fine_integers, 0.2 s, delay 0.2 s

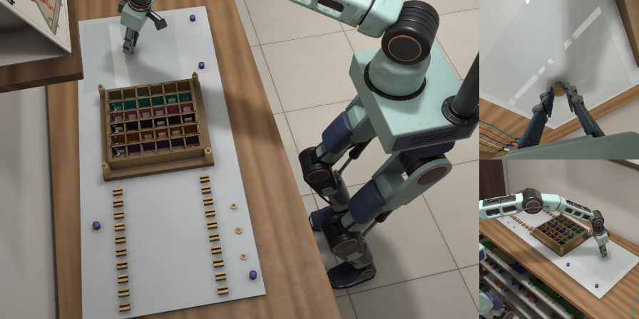R 655 -452 47, 27 -16 -95, 51 86 0, 27. Base. Camera 602 793 1231, -12 -54 -83, -97 22 0
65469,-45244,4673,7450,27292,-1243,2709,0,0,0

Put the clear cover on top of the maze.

65467,-45236,5372,7450,27295,-1232,0,-4,5,0
